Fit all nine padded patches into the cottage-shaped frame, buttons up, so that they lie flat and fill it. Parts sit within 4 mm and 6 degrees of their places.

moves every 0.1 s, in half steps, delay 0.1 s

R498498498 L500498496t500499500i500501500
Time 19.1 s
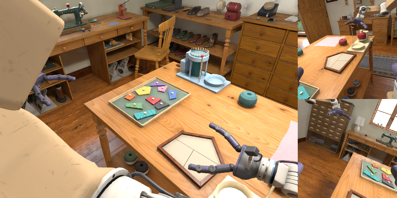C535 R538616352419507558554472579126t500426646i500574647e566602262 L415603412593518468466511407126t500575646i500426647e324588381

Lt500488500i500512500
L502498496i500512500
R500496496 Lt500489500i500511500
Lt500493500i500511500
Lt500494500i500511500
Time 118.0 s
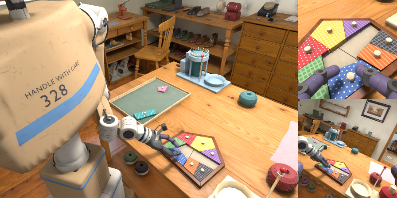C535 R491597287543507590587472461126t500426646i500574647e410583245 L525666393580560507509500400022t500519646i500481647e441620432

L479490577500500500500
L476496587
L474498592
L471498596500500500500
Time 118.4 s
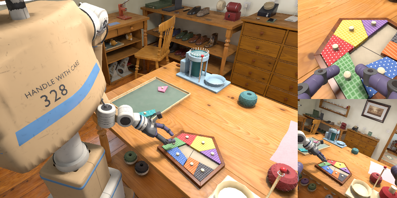C535 R491597287543507590588472461126t500426646i500574647e410583245 L520664409579560507509500400022t500519646i500481647e434619445

L467498598
L463498603e482464605
L456500608500500500500e485452612
L450500610
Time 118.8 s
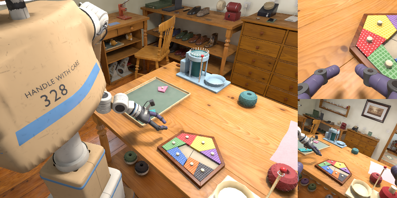C535 R491597287543507590588472461126t500426646i500574647e410583245 L513664430579561507509500400022t500519646i500481647e429614466

L442500611
L432500610502500500500
L427506597e495426579
L429516579500500502500e500444554
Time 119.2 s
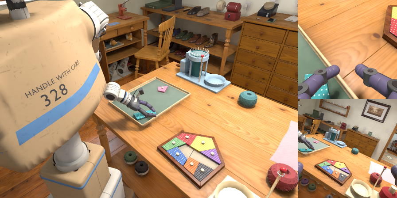C535 R491597287543507590588472461126t500426646i500574647e410583245 L500665452579561506508500400022t500519646i500481647e425599489

L446520555e495466529
L465518530e493488509
L485512512
hold
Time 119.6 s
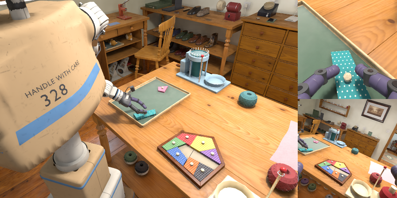C535 R491597287543507590587472461126t500426646i500574647e410583245 L490668461578562506508500400022t500519646i500481647e424591496

hold
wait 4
L498498500
hold
hold
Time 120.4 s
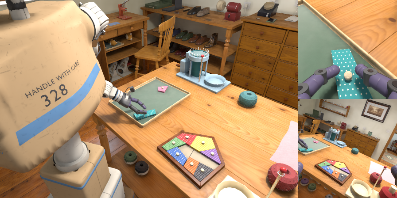C535 R491597287543507590587472461126t500426646i500574647e410583245 L490669461578562506508500400022t500519646i500481647e424591496

hold
L500508500
L500516500
L500516500
L498514502t500499500i500502500
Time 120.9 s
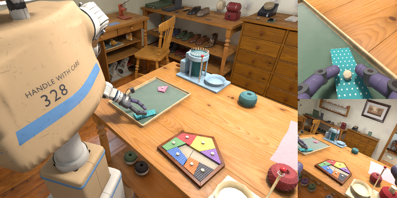C535 R491597287543507590587472461126t500426646i500574647e410583245 L490671461578562506508500400022t500519646i500481647e424592495

L498510502t500495499i500507498
L498508502t500495500i500505500
Lt500495500i500505500
Lt500496500i500504500
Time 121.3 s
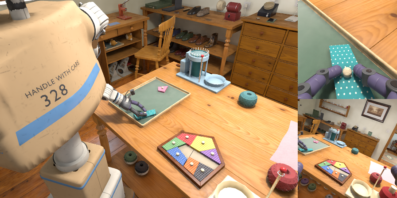C535 R491597287543507590587472461126t500426646i500574647e410583245 L490673461579562506508500400014t500516646i500485646e424593494

Lt500495500i500499500
Lt500495500
Lt500499500i500501500
Lt500498499i500508498
Lt500494497i500512496
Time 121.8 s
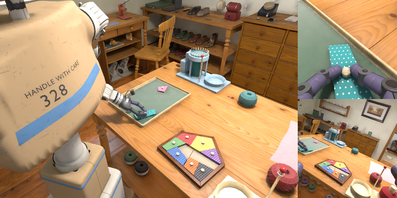C535 R491597287543507590587472461126t500426646i500574647e410583245 L490673461579561506508500400010t500512646i500486647e424593494

L498500504
L498490502
L500476502
L508458497500504500500t500495498i500506498
L519448490500508500500t500497499i500504499
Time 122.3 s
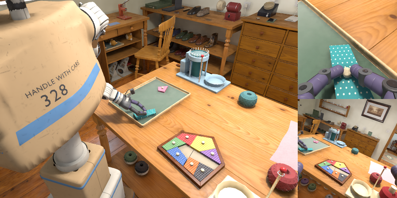C535 R491597287543507590587472461126t500426646i500574647e410583245 L490671461578562506508500400008t500512646i500487646e424592495

L547452470500514498500
L571464450500522498500
L585480430500530498500i500505498
L587492418500534500500
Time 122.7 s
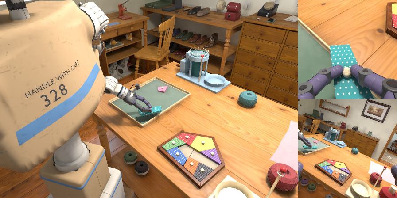C535 R491597287543507590587472461126t500426646i500574647e410583245 L499662455579562499498500400009t500512646i500487647e430590499

L583496414500534500500e578522495
L575498413498534500500t500495498i500507497
L568498412498536500500i500508497
L562498412500536502500t500494498i500509497
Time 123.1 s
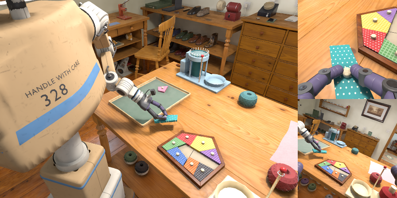C535 R492597287543507590588472461126t500426646i500574647e410583245 L517661436577561480475501403009t500512646i500487647e444596498

L561498415500536502500t500493497i500510496
L559498417498536502500
L555498419498536502500
L553498419498536502500
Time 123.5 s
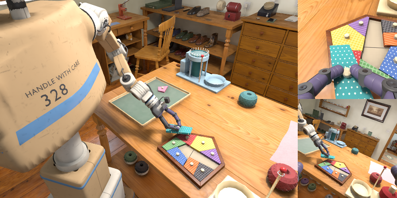C535 R491597287543507590587472461126t500426646i500574647e410583245 L530661418569562463452501412008t500512646i500487646e459599494

L551498422498536502500
L552498424498536502500
L550502424498536502500e575506449
L546510430500534502500e572504443
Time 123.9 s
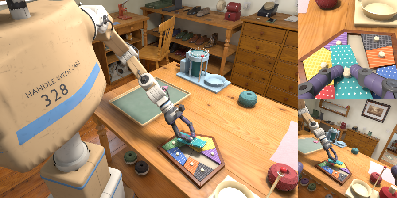C535 R491597287543507590587472461126t500426646i500574647e409583245 L542661401558562446432501427008t500512646i500487646e473601486

L540520443500528502500e560506441
L527528459498520502500e540506447
L513524476498512500500e524506463
L503514494
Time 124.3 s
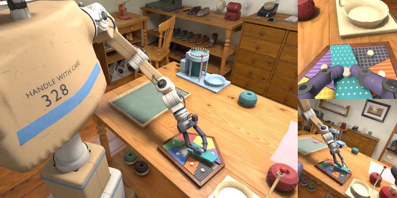C535 R492597287543507590587472461126t500426646i500574647e409583245 L550665388546562436419500442008t500512646i500487646e484603475

L498506500t500495498i500508497
Lt500497499i500505498
hold
Lt500497499
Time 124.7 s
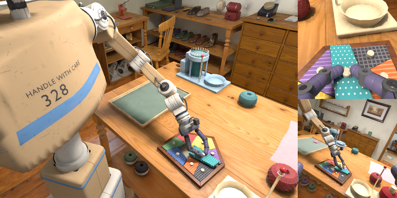C535 R491597287543507590587472461126t500426646i500574647e409583245 L551668387545561435417500444008t500512646i500487647e485603473

hold
L500500500500496500500
L502502498500492500500
L500506498500492500500
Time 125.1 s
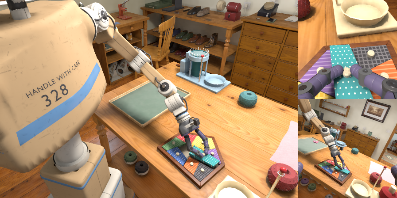C535 R491597287543507590587472461126t500426646i500574647e409583245 L551668387545562435418500443009t500512646i500487647e485604472

L498508500
L498508502
L500508502
L500506502
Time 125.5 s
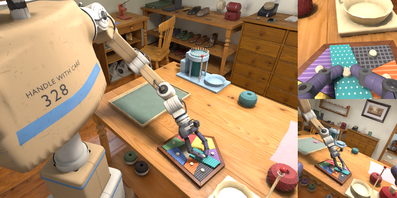C535 R491597287543507590588472461126t500426646i500574647e409583245 L551670386547562437420500440009t500512646i500487647e484605471

L502506500
L500506502
L500506502
hold
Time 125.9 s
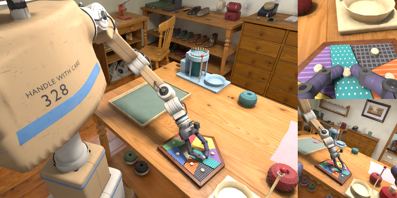C535 R491597287543507590587472461126t500426646i500574647e409583245 L552672386547562437420500440009t500512646i500487646e484606470

hold
L498500502
hold
Lt500498499i500504499
Lt500499500i500501500
Lt500501500i500499500
Lt500503500i500497500
Lt500505500i500495500
Lt500505500
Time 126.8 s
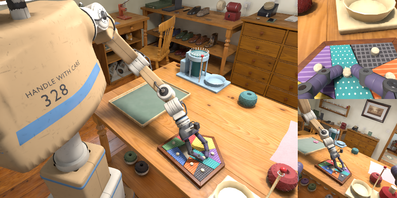C535 R491597287543507590587472461126t500426646i500574647e409583245 L552672386547561437420500440011t500513646i500486647e484606469

hold
Lt500504501i500499500
hold
L498498502t500503501
L498496502t500503501
L498486500
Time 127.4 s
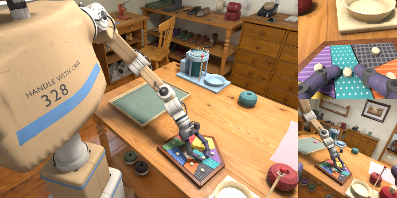C535 R491597287543507590587472461126t500426646i500574647e409583245 L552672386547562437420500440019t500518646i500482647e484606469

L496476502
L496464515500494500500
L494462533500488500500t500499500
L489472562498476498500
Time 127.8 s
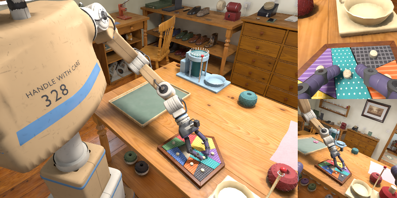C535 R492597287543507590588472461126t500426646i500574647e409583245 L551668387548562438421500439022t500520646i500482647e484605472

L484484588498464498500
L478494605500456498500e442492557
L477498613500452498500e442488553
L477500617500450498500
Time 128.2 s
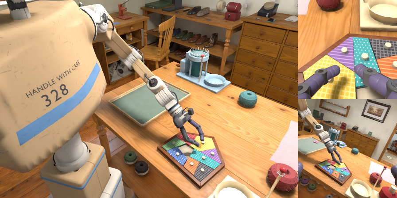C535 R491597287543507590588472461126t500426646i500574647e409583245 L549664404561561450437500423021t500519646i500482647e474603483

L477498619500452498500
L477500619500452498500
L475500620500452498500
L474500622500450498500e456490521
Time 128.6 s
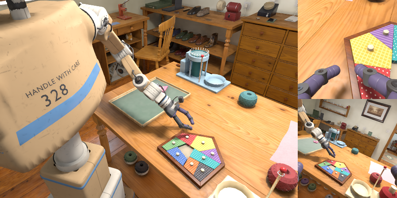C535 R491597287543507590588472461126t500426646i500574647e409583245 L544664428574561473466500406020t500519646i500482647e462600492

L472498624500450498500
L472498624502450498500
L470500622502450498500
L468500622502450498500
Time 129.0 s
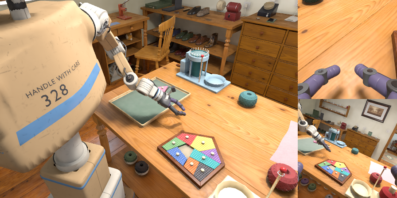C535 R491597287543507590588472461126t500426646i500574647e410583245 L539664454579561499499499400020t500519646i500482647e454597497

L468500622502450500500e475492507
L466498625502450500500e479492506
L466498621502450498500e480494504
L463500617502450498500e482496502
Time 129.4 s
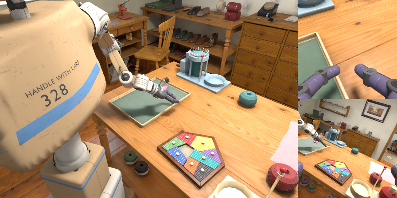C535 R491597287543507590588472461126t500426646i500574647e410583245 L532664480575561526533499406020t500519646i500482647e448594499

L463500615502452500500e486496502
L463500615502452500500e477502497
L464502609502452500500e464518482
L465510599502456500500e460534466
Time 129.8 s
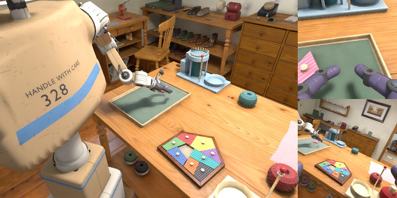C535 R491597287543507590588472461126t500426646i500574647e410583245 L524665504562560550563499422020t500519646i500482647e443592500

L469520584502462500500e467540459
L478520555502476500500e482536464
L489516527502488500500e491524475
Le498512486
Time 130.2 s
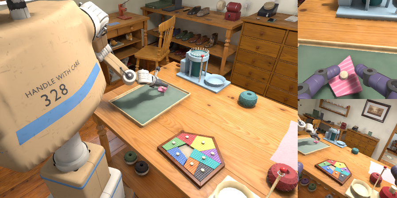C535 R491597287543507590588472461126t500426646i500574647e410583245 L518668521548560564580500440020t500519646i500482647e437598494

L498500502500498500500
hold
hold
L498506502
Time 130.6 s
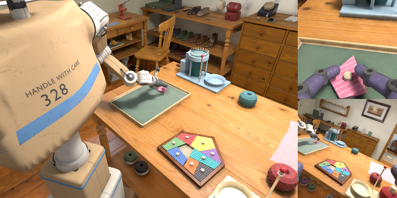C535 R491597287543507590588472461126t500426646i500574647e410583245 L518669522546560565582500442020t500519646i500482647e436600492

L498514500e498516484
L498516500e496520478
L498514500t500498500i500501500e496516480
L498510500t500495498i500506498
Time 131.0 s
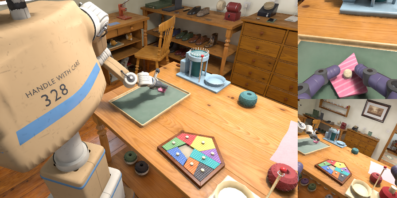C535 R491597287543507590588472461126t500426646i500574647e410583245 L517672522546560566582500442020t500519646i500482647e436602490

L498506500t500494500i500505500
Lt500495500i500505500
Lt500496501i500503501
L498502502i500499500
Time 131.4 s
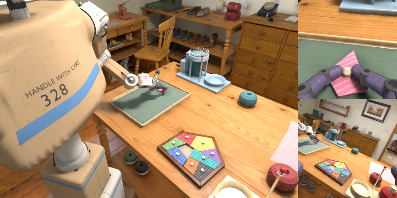C535 R491597287543507590587472461126t500426646i500574647e410583245 L518673522547559566582500442011t500514646i500486646e436603488

Lt500497498i500505498
Lt500494497i500510496
L496500502i500511496
L496488502
L498474500t500494498
L502458496500504500500t500496499i500506498
